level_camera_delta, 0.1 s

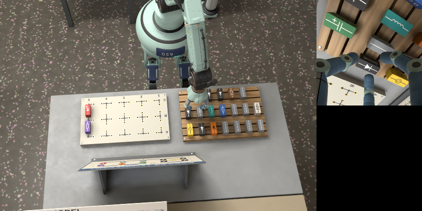R 157 1602 847, -1 100 1, 5 1 -100, 40, tips 0 -28 147, 25 14 147, -24 14 147. Base. Camera 2478, -1 89 46, 100 1 0

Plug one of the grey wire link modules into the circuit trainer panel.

R521512501500498499499t500500499i500500500m500500500 B500500500
